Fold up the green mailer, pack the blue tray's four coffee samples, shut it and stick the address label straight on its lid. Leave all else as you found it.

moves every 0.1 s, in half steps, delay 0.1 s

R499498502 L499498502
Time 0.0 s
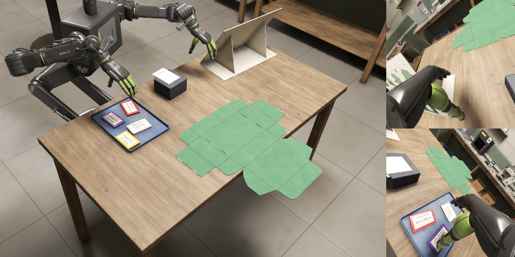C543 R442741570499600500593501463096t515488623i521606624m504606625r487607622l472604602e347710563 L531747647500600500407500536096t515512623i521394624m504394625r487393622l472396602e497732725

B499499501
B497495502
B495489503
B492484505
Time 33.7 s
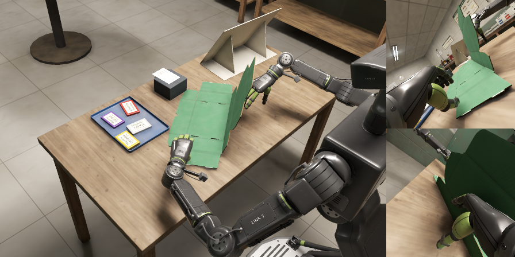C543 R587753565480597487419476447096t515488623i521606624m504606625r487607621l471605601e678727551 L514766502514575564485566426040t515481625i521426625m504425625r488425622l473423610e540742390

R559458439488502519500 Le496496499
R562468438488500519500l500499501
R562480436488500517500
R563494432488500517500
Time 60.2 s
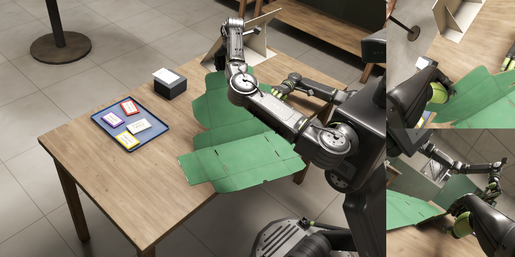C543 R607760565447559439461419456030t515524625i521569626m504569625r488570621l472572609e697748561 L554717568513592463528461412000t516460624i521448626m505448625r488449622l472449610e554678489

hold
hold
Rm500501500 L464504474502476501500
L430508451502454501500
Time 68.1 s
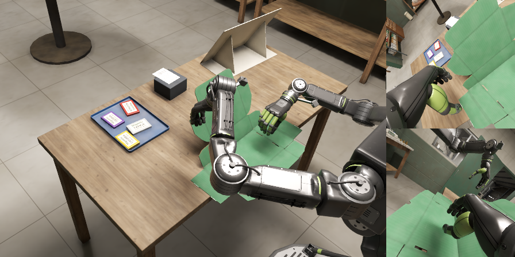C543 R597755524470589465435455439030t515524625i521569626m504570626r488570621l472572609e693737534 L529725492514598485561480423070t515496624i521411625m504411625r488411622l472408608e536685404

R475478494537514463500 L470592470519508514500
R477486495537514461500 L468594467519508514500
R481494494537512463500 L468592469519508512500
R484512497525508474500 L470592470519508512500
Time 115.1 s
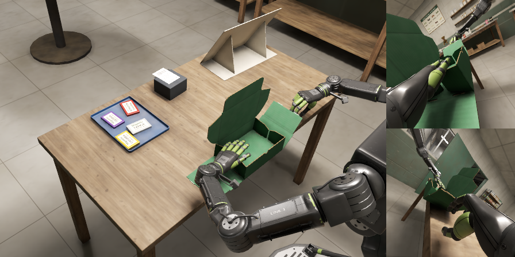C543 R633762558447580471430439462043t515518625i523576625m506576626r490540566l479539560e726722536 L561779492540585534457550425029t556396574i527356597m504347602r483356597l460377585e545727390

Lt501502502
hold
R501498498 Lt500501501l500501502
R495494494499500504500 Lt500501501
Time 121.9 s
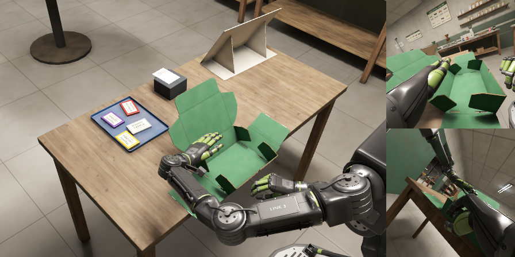C543 R576772456430570514432428514015t515532624i523562626m506561625r490540566l478539560e700769463 L534754477551583522464544418030t555396574i527356597m504347602r483356597l461379588e539712387

R500498500
hold
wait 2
R492488504501500498500 L499528502
R483478507499500496500 L497558503
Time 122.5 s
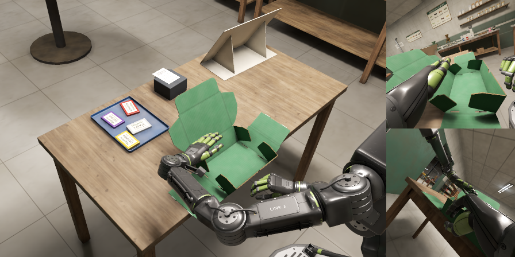C543 R576772456430570514432428514015t515532624i523562626m506561625r490540566l478539560e699769463 L534754477551583522464544418030t555396574i527356597m504347602r483356597l461379588e539712387

R487482507 L496570505500502500500
R497492503 L495564503
L503548499
R502496501 L508532494
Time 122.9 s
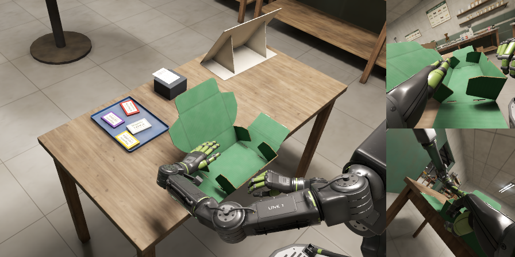C543 R573769457431571514430430514015t515532624i523562626m506561625r490540566l478539560e695769466 L532768477551583522463544418030t555396574i527356597m504347602r483356597l461379587e541719393

R496492505499502497500 L513518492
R490488512499500496500e475500526 L521510488l500500499
R488486517499500496500e470500541 L524510484l499499499
R488488519500500494500e468498540 L524512484l499500499
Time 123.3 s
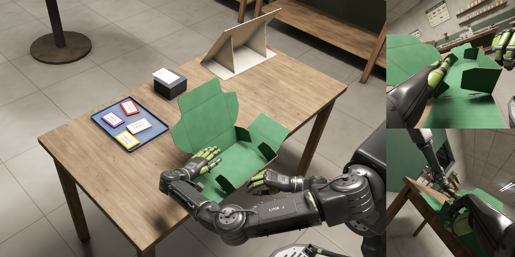C543 R572768458433573514429431515015t515532624i523562626m506561625r490540566l478539560e693769468 L535772476550583523463545418030t555396574i527356597m504347602r483356597l461378586e542721391

R486488519498500493500e468496536 L524514484l498500498
R486490517498500493500e469494532 L523512486
R493494510e481496521 L523512486
R499498504m500501501 L523512486l499501502
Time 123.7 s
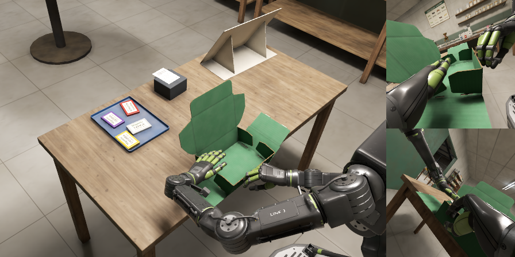C543 R569766462436576514426435516015t515532624i523562626m507561625r490540566l478539560e686768477 L539775473550584523463545419030t555396574i527356597m504347602r483356597l460376583e543721386

Rm500502501 L524514484l499502503
L521514486498500499500
L513516493503500505500l499504504
Rm499501500 L504520501510500509500l499504504
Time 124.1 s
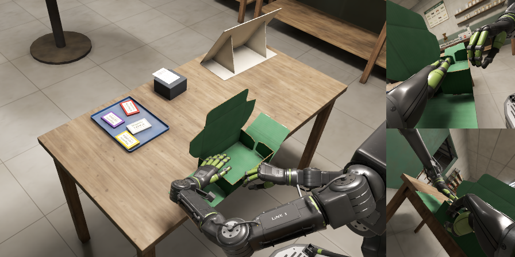C543 R569766462437576513425435516015t515532624i523562626m507562626r490540566l478539560e685768478 L543777470549584524462545419030t555396574i527356597m504347602r483356597l460375582e544722382

L501520504511500512500l500504505
L501520503511500512500t503501500l500504505
L507520504508500509500l501504505
Rm501499500 L513518506503500505500t503501501l500503503
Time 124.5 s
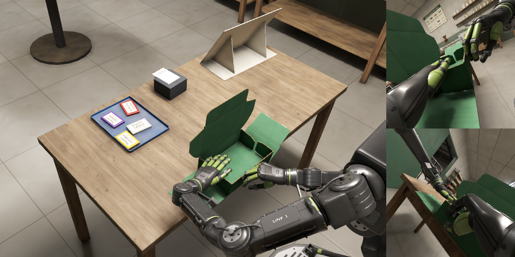C543 R569766463437576513425435516016t515532624i523562626m506563626r490540566l478539560e685768478 L542779471542585532459549424029t555396573i527356597m504347602r483356597l459378585e545724380

L517518507501502504500l501503503
L517520505t500501502l501502503
L514518502
hold
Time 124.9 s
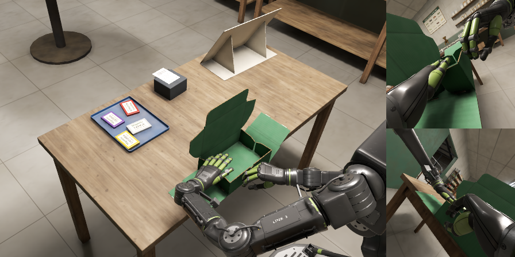C543 R569766463437576513425435516015t515532624i523562626m507562626r490540566l478539560e685768478 L543779474539585535457550425028t555395573i527356597m504347602r483356597l460379586e545725380

Lt502502502l501501502
Lt503502502
R504496499t500494500i500506500m500506500
R523486493t500487500i500512500m500513500e507500517 Lt503502502l501502503
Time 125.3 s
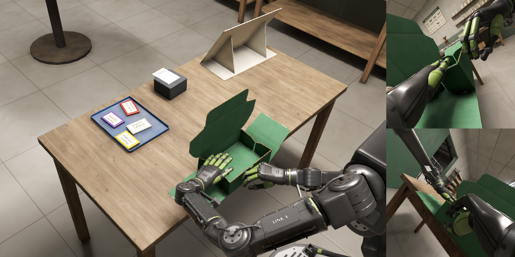C543 R569766462437576513425435516015t515532624i523562626m507562626r490540566l478539560e685768478 L543779474539585535457551425029t554395574i527356597m504347602r483356597l460376584e545725380

R544472493501502503500e520500523 Lt503502502l501503504
R548452519503510511500t500493500 Lt503502502
R539436548504516520500 Lt504503502l502504505
R530428566507520523500 Ll502505506
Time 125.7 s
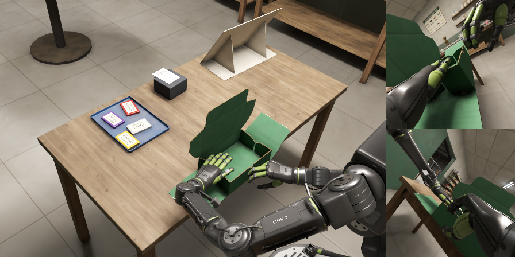C543 R575761462435575515427434516038t515520624i523573626m507574626r490540566l478539560e690768481 L543779474539585535457551425030t556396575i527356597m504347602r483356597l459375583e545725380

R518430575507520523500
R500440582505516516500 Lt502501501l501503503
R481448588503510509500 Lt501501500l501502502
R465456592503508505500e457478577 Lt502501500
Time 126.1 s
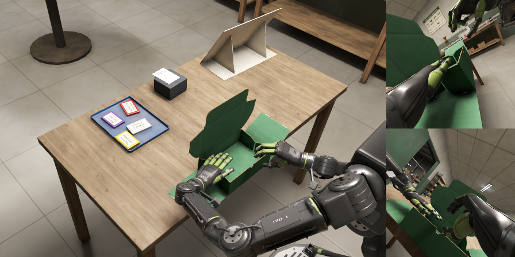C543 R579745479427562528442421522040t515519624i523574626m507575626r490540566l478539560e693768485 L543779474539585535457551425030t557397575i527356597m504347602r483356597l460378586e545725380

R458460594503506505500e454472580 Lt499500501
R455462595503506505500 Lt497500502
R457466589501506504500 Lt501502501
R461474572501504503500
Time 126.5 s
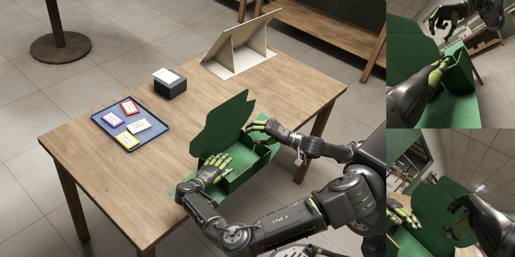C543 R570736499426558533447419524040t515519624i523574626m507575626r490540566l478539560e683762500 L544779474539585535457551425029t555396574i527356597m504347602r483356597l461377585e545725380

R464488549e473474538
R467496538e477472539 Lt505503502
R468498536 Lt507503502l500502503
R467502538 Lt507503502
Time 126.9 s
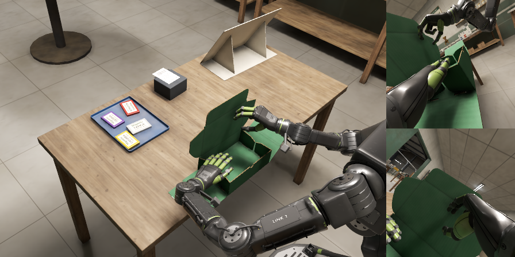C543 R562732512426558535448418524040t515519624i523574626m507575626r490540566l478539560e677756510 L543779474539585535457550425029t554396574i527356597m504347602r483356597l461377585e545725380

R467506538 Lt504502502l500503503
R467508538 Lt500501502l500502503
R470508537e481482515 Ll500503503
R480504525e488486513
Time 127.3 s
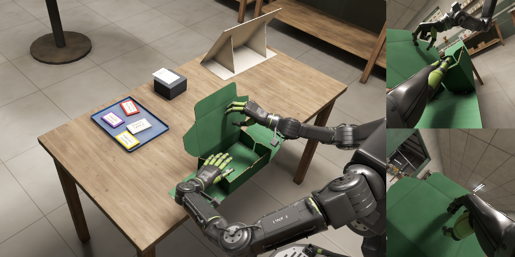C543 R555733519426557535448418524040t515519624i523574626m507574625r490540566l478539560e672753513 L543779474539585535457551425030t558397574i527356597m504347602r483356597l460377585e545725380

Re496494507 Lt501502502l501505505
Rm499503501 Lt501501501
Rm499504501 Lt499501501l502504505
hold
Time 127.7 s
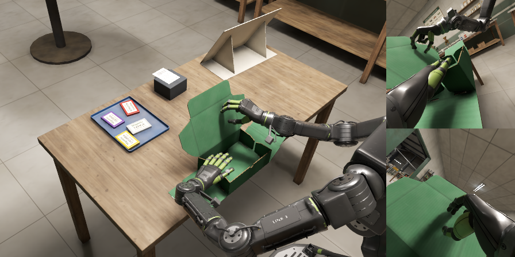C543 R551734523426557535448418524039t515519624i523574626m506573625r490540566l478539560e671751515 L543779474539585535457551425030t557397574i527356597m504347602r483356597l459378585e545725380

R502500501m500504501
Lt500501502l502503504
Rm500504501 Lt502501501
Lt502501501
Lt501501501
Rm500504501
